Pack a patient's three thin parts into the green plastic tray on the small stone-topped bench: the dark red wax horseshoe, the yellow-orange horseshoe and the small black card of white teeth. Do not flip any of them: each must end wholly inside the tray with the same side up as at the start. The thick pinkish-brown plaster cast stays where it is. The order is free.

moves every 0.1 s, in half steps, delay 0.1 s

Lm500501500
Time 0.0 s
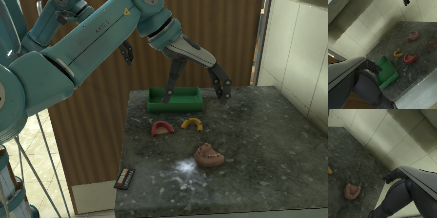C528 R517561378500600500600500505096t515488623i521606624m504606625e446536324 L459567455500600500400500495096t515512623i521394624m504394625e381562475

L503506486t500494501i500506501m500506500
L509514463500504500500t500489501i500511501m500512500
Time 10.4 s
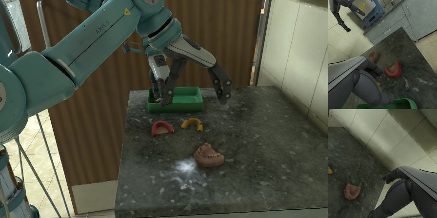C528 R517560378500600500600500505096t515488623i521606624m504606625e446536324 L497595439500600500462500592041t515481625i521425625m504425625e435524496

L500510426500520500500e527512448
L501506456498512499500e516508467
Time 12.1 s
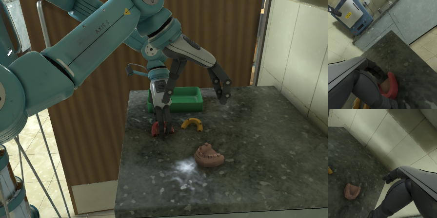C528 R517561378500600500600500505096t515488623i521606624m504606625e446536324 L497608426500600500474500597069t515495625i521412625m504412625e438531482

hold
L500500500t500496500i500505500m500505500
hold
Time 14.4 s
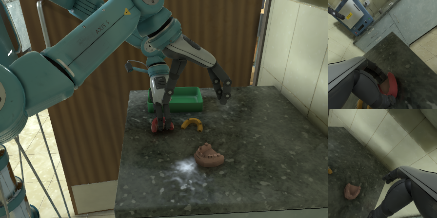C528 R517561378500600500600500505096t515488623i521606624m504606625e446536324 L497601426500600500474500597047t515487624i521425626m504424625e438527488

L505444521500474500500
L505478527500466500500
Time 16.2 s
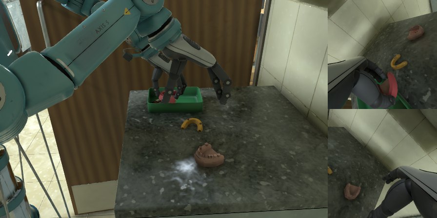C528 R517560378500600500600500505096t515488623i521606624m504606625e446536324 L504594453500600500401500514047t515487624i521425626m504424625e426527502

L507504530500464500500
L507504528500466500500
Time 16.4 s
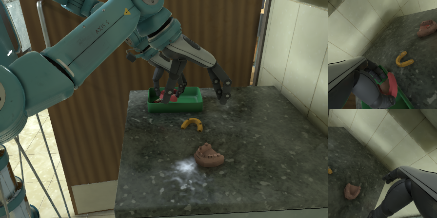C528 R517561378500600500600500505096t515488623i521606624m504606625e446536324 L505594456500600500400500501047t515487624i521425626m504424625e426528502

L507504523500472500500
L505502517502480501500
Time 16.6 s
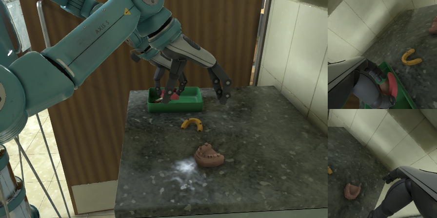C528 R517561378500600500600500505096t515488623i521606624m504606625e446536324 L506595459500600499401500489047t515487624i521425626m504424625e426529501

L503500510503488499500
hold
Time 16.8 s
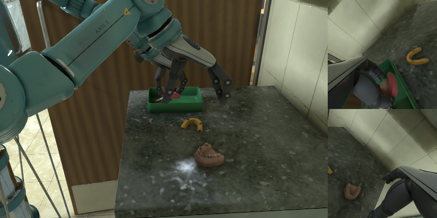C528 R517561378500600500600500505096t515488623i521606624m504606625e446536324 L506595460500600500402500482047t515487624i521425626m504424625e426529501

hold
hold
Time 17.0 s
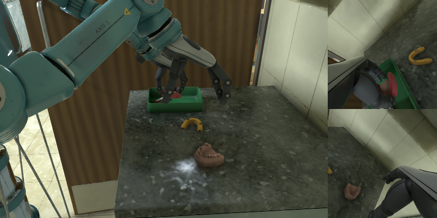C528 R517561378500600500600500505096t515488623i521606624m504606625e446536324 L506595461501600500402501481047t515487624i521425626m504424625e426530501

L501518498
L503536497
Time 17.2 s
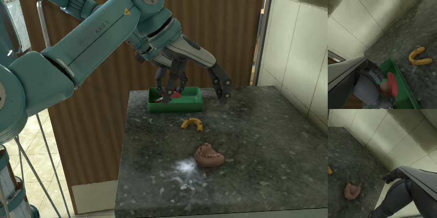C528 R517560378500600500600500505096t515488623i521606624m504606625e446536324 L506595460501600500402501481047t515487624i521425626m504424625e426530500

L503548499
L502546501
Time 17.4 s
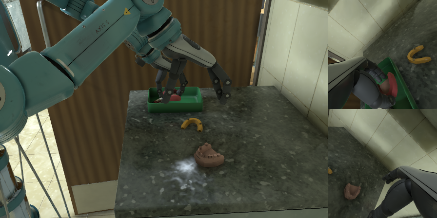C528 R517561378500600500600500505096t515488623i521606624m504606625e446536324 L507600460500600500402500481047t515487624i521425626m504424625e426532498

L500538500
L500524500
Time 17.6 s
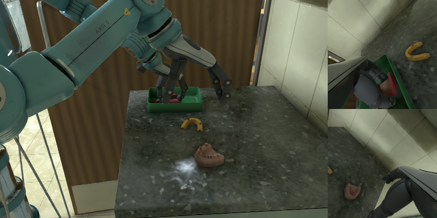C528 R517561378500600500600500505096t515488623i521606624m504606625e446536324 L507605460500600500402500481047t515487624i521425626m504424625e426534496

L500512500
L500504500
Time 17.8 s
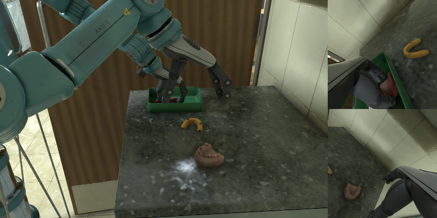C528 R517561378500600500600500505096t515488623i521606624m504606625e446536324 L507607460500600500402500481047t515487624i521425626m504424625e426535496

hold
hold
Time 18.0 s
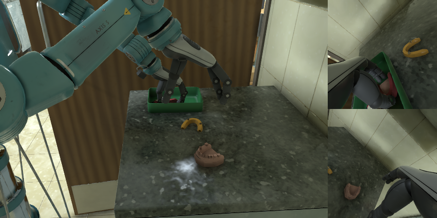C528 R517561378500600500600500505096t515488623i521606624m504606625e446536324 L507607460501600500402501481049t515488624i521424626m504424625e426535496

Lt500490499i500506499m500504499
L500502500t501500500i500501500m500501500
L500500500t500501500i500499500m500499500
L500498500t500501500i500498500m500498500
Lt500501500i500497500m500497500
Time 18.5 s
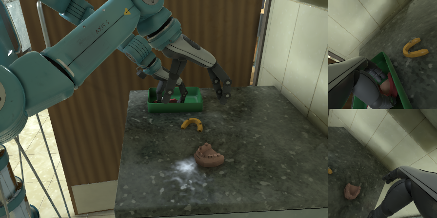C528 R517561378500600500600500505096t515488623i521606624m504606625e446536324 L507607460500600500402501481051t516489625i521423626m504422625e426535496

Lt500502500i500497500m500497500
Lt500504500i500493500m500494500
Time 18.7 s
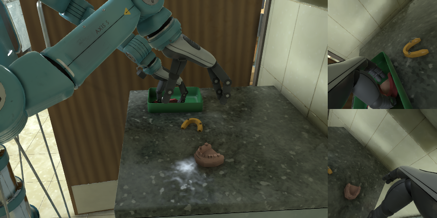C528 R517561378500600500600500505096t515488623i521606624m504606625e446536324 L507607460501600500402501481053t516490625i521421626m504421625e426535496

Lt500502500
hold
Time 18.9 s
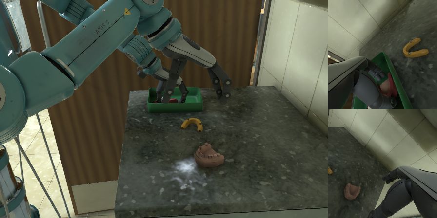C528 R517561378500600500600500505096t515488623i521606624m504606625e446536324 L507607460501600500402501481060t515492625i521417626m504417625e426535496

L500486500t500499500
L500462500
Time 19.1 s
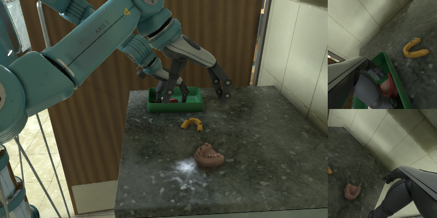C528 R517561378500600500600500505096t515488623i521606624m504606625e446536324 L507606460500600500402501481061t515491625i521416626m504416625e426534496

L503440492499504502500e508470520
L507428479499514502500e515464518
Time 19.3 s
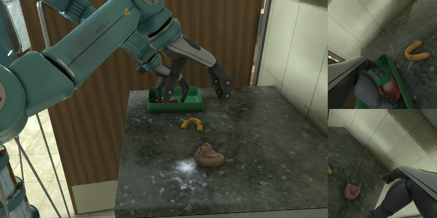C528 R517560378500600500600500505096t515488623i521606624m504606625e446536324 L507600460500600500402500482060t515491625i521415626m504416625e426532498

L513442464500524500500e519472507
L516476453500532500500
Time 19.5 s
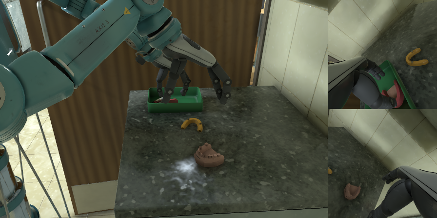C528 R517561378500600500600500505096t515488623i521606624m504606625e446536324 L508593456500600500400500490060t515491625i521415626m504416625e428528499

L518502447500536500500
L519510445500536500500
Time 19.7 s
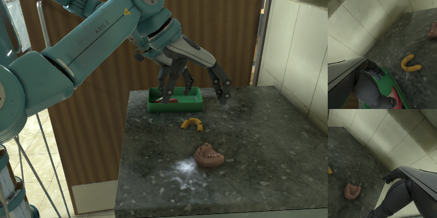C528 R517561378500600500600500505096t515488623i521606624m504606625e446536324 L510593451500600500400500503060t515491625i521415626m504416625e431528497

L519510445500536500500
L519510445500538500500
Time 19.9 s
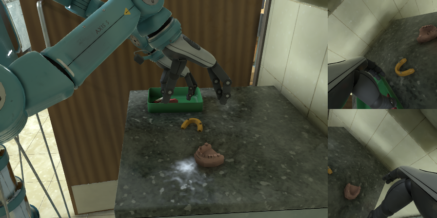C528 R517561378500600500600500505096t515488623i521606624m504606625e446536324 L512594445500600501401500516060t515491625i521415626m504416625e433528494

L519512445500536500500
L518512447498536499500
